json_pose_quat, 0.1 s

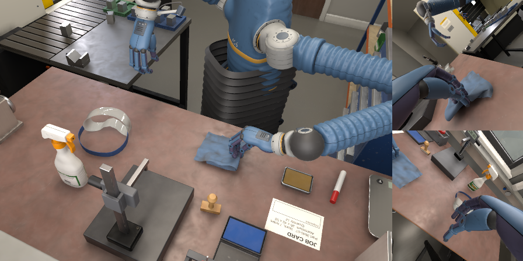R 584 268 202, -20 -18 -96, 70 66 -27, 39, tips 15 15 144, 23 68 142, 6 68 142, -10 69 138. L 401 586 35, 27 -32 -91, -58 70 -42, 2, tips 14 -25 145, 22 -41 142, 5 -41 142, -11 -42 137. Camera 782 1090 769, -28 -63 -73, -93 37 4
{"right": {"position": [0.584, 0.268, 0.202], "rotation": [0.056, -0.395, -0.909, 0.124], "gripper": 0.039, "thumb": [0.015, 0.015, 0.144], "index": [0.023, 0.068, 0.142], "middle": [0.006, 0.068, 0.142], "ring": [-0.010, 0.069, 0.138]}, "left": {"position": [0.401, 0.586, 0.035], "rotation": [0.075, -0.333, 0.918, -0.202], "gripper": 0.002, "thumb": [0.014, -0.025, 0.145], "index": [0.022, -0.041, 0.142], "middle": [0.005, -0.041, 0.142], "ring": [-0.011, -0.042, 0.137]}}

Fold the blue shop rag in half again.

{"right": {"position": [0.585, 0.268, 0.202], "thumb": [0.015, 0.014, 0.145], "index": [0.023, 0.069, 0.142], "ring": [-0.011, 0.069, 0.138]}, "left": {"position": [0.409, 0.577, 0.056], "rotation": [0.060, -0.336, 0.926, -0.161], "gripper": 0.000, "thumb": [0.015, -0.039, 0.144], "index": [0.020, -0.034, 0.138], "middle": [0.006, -0.037, 0.140]}}
